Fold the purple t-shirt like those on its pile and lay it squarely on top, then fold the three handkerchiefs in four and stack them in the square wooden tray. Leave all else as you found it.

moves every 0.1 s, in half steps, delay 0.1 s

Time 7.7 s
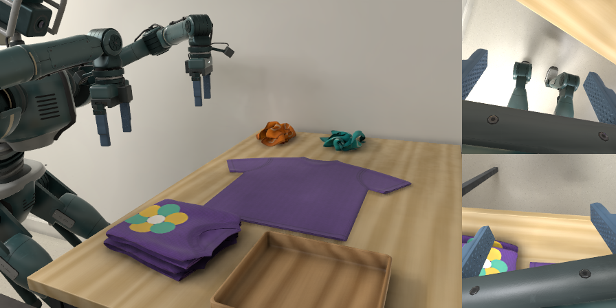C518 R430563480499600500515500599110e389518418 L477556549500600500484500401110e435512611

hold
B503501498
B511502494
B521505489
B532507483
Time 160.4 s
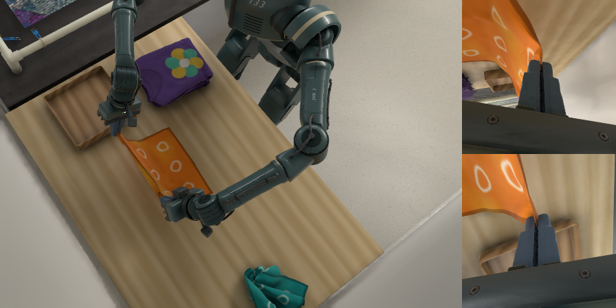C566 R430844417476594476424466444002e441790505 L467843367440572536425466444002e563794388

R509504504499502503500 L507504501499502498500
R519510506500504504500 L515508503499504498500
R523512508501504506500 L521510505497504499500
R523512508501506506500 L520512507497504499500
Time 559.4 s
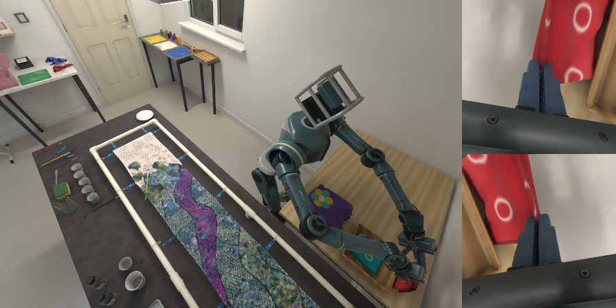C549 R698725278571562466541425448003e587683316 L714725291528565430459574553003e688678404

R464516529514500514500 L469516536515500511500
R463518532514502514500 L468516538515498511500
R462520534514502514500 L468518538516498513500
R462520534514502514500 L468522538516500513500
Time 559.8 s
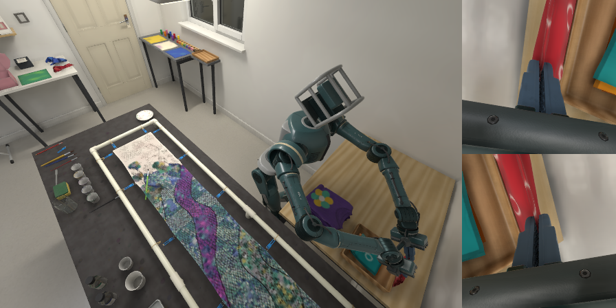C549 R690729285564572474548435441003e580681315 L706728299522574437452565559003e695672408

R464524534514502514500 L468524538513500512500
R466526533514502514500 L472524537513500510500
R466528533513502512500e482496498 L471526535513500510500
R469526529511500511500e482494498 L473526534513500510500
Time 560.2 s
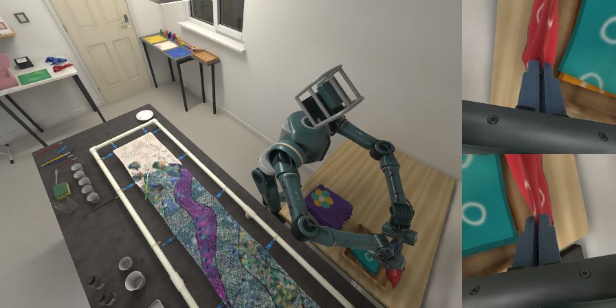C549 R683733293557580481553446435003e576681314 L698733306515581444446554565003e699672410

R470526527509500512500 L474526532512500508500e507494508
R470526527508500510500 L474524532509500507500e509494507
R472524526508502510500 L476522531509500507500
R473524525508502510500 L477524528509500507500
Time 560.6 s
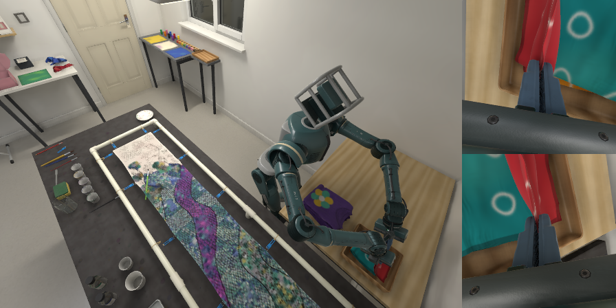C549 R676738299552584486557453432003e573681314 L692738313509586449443546568003e701671412

R476522522508500510500 L480522525509500507500
R484516513507500506500 L488514518
L497506508
hold
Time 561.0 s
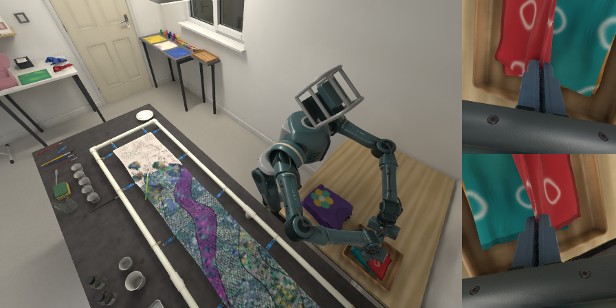C549 R673741303548587490559459431003e572681314 L689741317506588453441541570003e702672413

R499502498
hold
R494506502 L500506504
R488518509498502501500 L492518512
R484528513497502499500 L485526517499500498500
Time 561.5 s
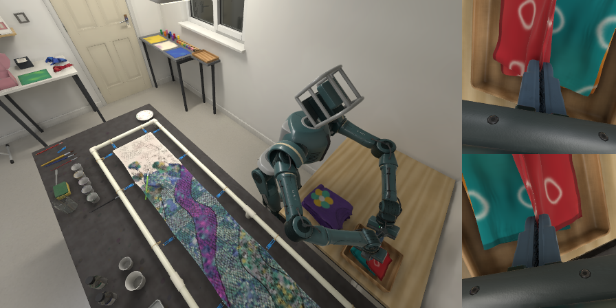C549 R672742303548587490559459430003e571682314 L688742317506588453441541570003e702672413

R482528514 L485526517
R484522513 L487522516
R484520513501500502500 L489520515
R485518512503500503500 L491516514503500501500
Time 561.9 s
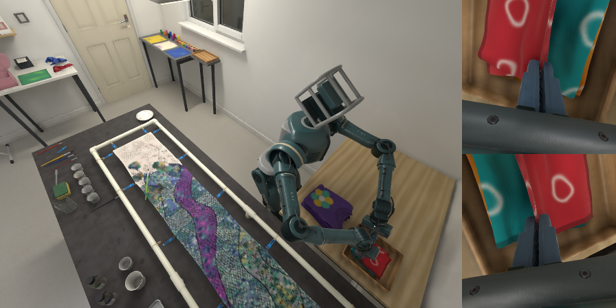C549 R669747307549587489559458431003e568684314 L685747320506588453441542570003e703673414

R488514509504502505500 L490514513505498502500
R492510507 L493510509505498502500
hold
hold
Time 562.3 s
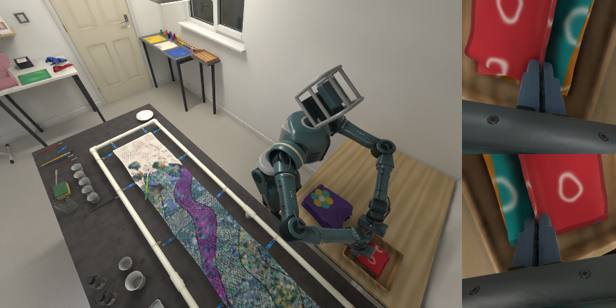C549 R667750309547588490559460430003e567684314 L683750322505589455440539570003e703674414

L501502502
hold
R499500498501500502510 L501500502500500500510
R499500498503500503506 L503500501503500501506
R501498502506500504511 L500498500506502504505e496498495
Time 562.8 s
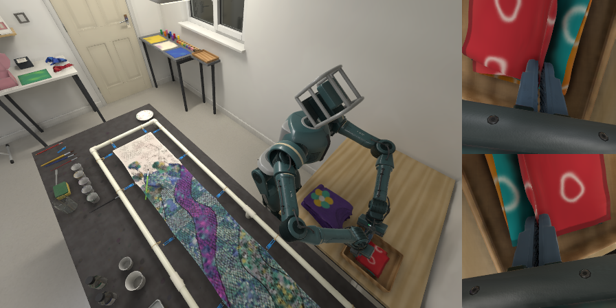C549 R667750308546588491560461430003e568684314 L683750323505589455440539570012e704674414

R501496502507500506500 L497498499507502508500
R500498500507500508500 L497498499507500508500
R499500503510500509500 L499500503509498507500
R497498503510500509500 L495498504510500509500
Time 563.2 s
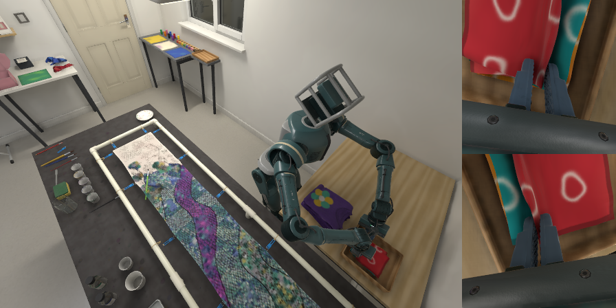C549 R666750308542591496561468428013e570683314 L683749323500592460439532572014e703675413

R493498509510500509500 L493500509511500511500
R490500513511500511500 L492500512511500511500
R488500513511500511500 L490500513510500509500
R488500513511500511500 L488498513511500511500
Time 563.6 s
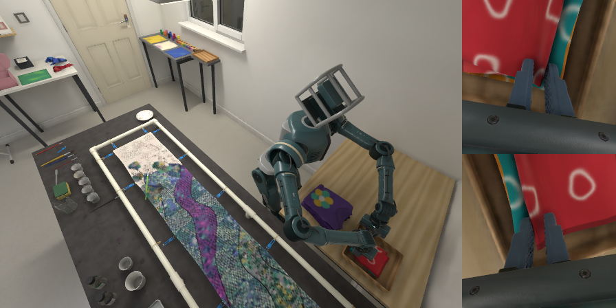C549 R665749311535594503563478426014e572683314 L681749325493594467437521574014e702677413

R490500513511500511500 L489500511511500511500
R493500509510500509500 L493500509510500509500
R496492506507498506500 L494492507507500506500
R496482501503498501503 L495482504501498502503
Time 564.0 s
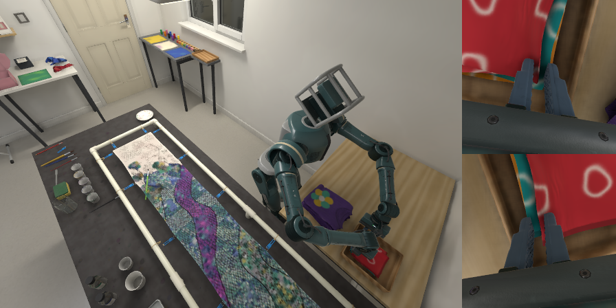C549 R663749313529595510564488424014e573682314 L679749327487596474436511576014e702678413

R498470501497498499500 L497468503
R498460501497498497500 L499458503497498497500
R501452502 L498452501497498497500e504462505
R499450503497498499507 L498452501497498499507
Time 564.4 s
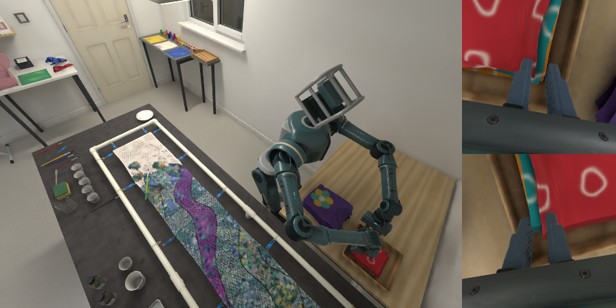C549 R663742313529595509566487426017e572679314 L679742327488595473435513574017e704672414

R498452501497496499500 L498452501497496499500
R498450501497496497506 L497450503497496497506
R498450501497496497500 L497448503497496497500
R499448503497496497500 L495448504497496497500
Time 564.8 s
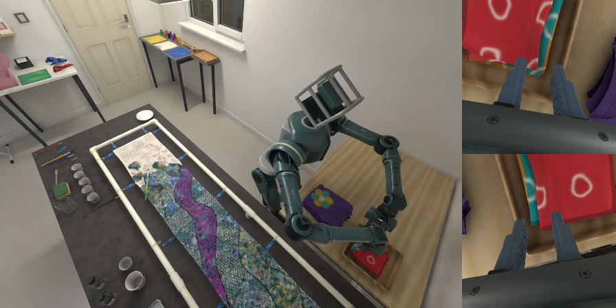C549 R662731313531595508567484427030e570676314 L678731328490595470433516572030e705665416

R501466502497496499500 L497466503497496499500
hold
L500500500
hold
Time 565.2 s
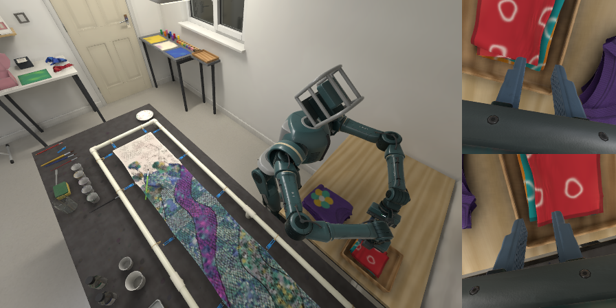C549 R662725313531595507568483429030e570674314 L678725329492595469431517571030e705663417

R500500500
hold
R498494501500500500504 L504494505500498500505
R495482504 L508478516498496501500e513480516
R490470506500500500504 L513464527498492501510e520468529
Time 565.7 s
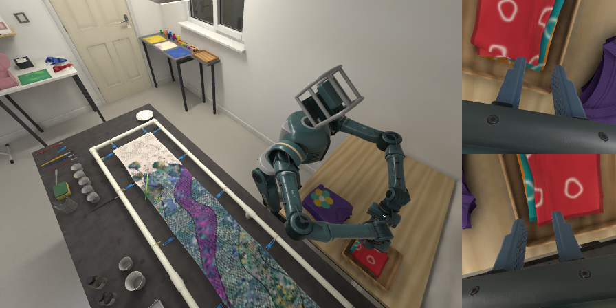C549 R662725314531595507568483429034e569673314 L678724329492595469431517570034e707661418

R488468509 L513462534499492503500e522468534
R488470507500500500504e486482501 L513466534499492503505
R488472507 L516468535497490503500
R487472510500500500503 L516470537497490503505
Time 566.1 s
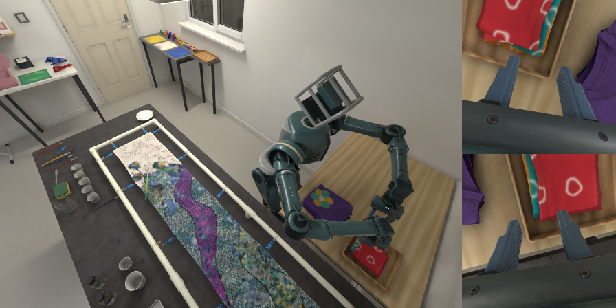C549 R660718315532595507568482429042e567670314 L681717336493594467426518565045e711655426

R485474510 L517472538500492504500
R484474508503504497506 L518474540501492504505
R483476511507510491500 L518474540501490504500
R480478510509514486505 L519474542501490504505
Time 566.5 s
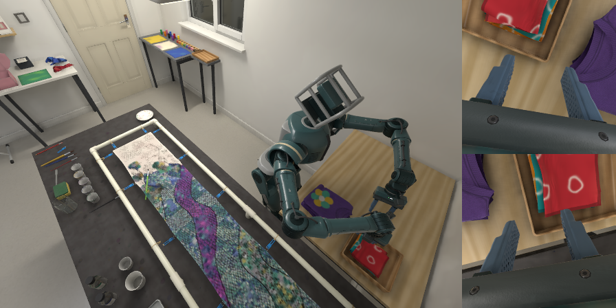C549 R657713317532594507567482428051e564669314 L684711344492593465422516561055e715652433

R480478510512516482500 L519476544502492506500
R480480510513516484506 L521476543502492506505
R478480511513516484500 L521476543500492504500e516488547
R477480511513516484505 L520478546500490504505e515488550
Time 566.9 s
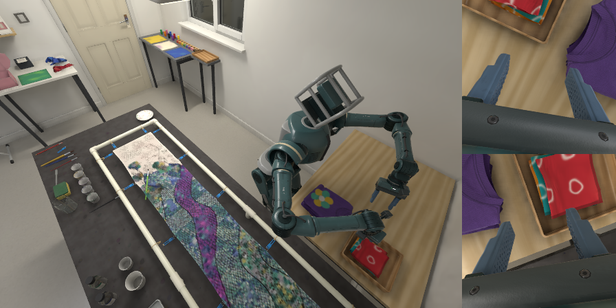C549 R652708319545588511555482419062e551670316 L689705354491593465417513555065e720650445

R475480512511518483500 L521478548502490506500e513490551
R475480512511518483506 L523478549502492506505e512492553
R473480513512516482500 L524480551501492504500
R472480511513516484505 L524480551501490504505
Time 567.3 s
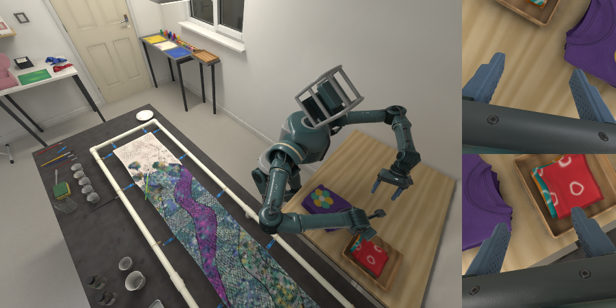C549 R647703322558581511542483411073e539672320 L694700364490593465413509549075e723648457

R470482512513516484500 L524480551501490504500
R468484512512516482506 L526482554501492504505
R468484512511516483500 L526484554500492506500
R468484512511516485505 L526484556500490506505
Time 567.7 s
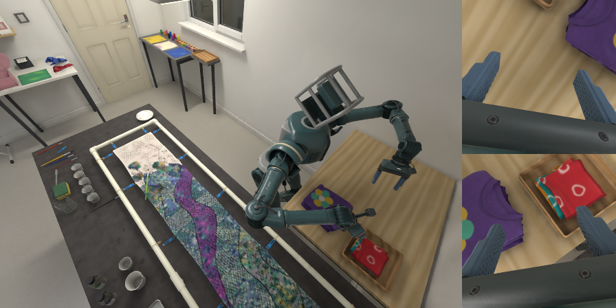C549 R640699324569572511528487405084e527673327 L699696376490593465410506543085e725649469

R466486513513516484500 L527486558501490504500e501504562
R465486514512516482506 L527488558501492504505e499506563
R463488515512516482500 L528488560501492504500e497512563
R463490515513518484505 L530490561502492506505e496516566
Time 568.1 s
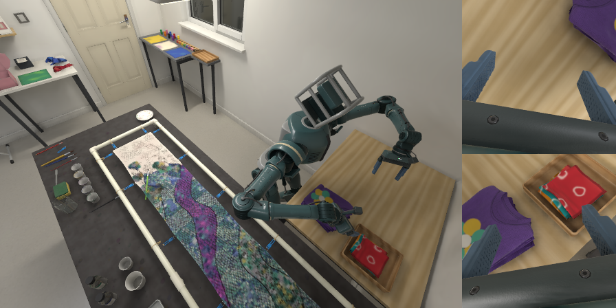C549 R633696327578562507515493401095e515674337 L705693388489593464407503537095e725651483

R461490515511516485500 L531492563502490506500
R468492512508512488500 L524494551501492504500
R483496507506506493500 L511496528
hold
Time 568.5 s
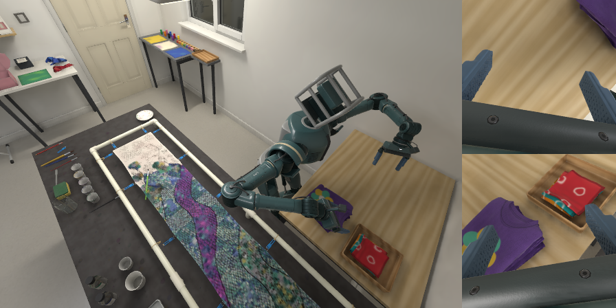C549 R626694330584554503504499400100e507674346 L710692399488593464405500531100e724654493

R501500497500500500500 L501502497
R500500500
hold
hold
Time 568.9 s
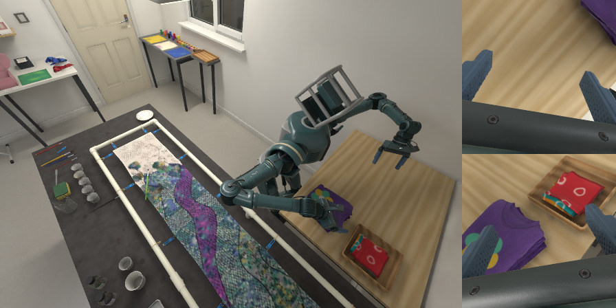C549 R625694330585553503504500400100e506674347 L710692400488593464405500531100e724654494

hold
hold
hold
hold
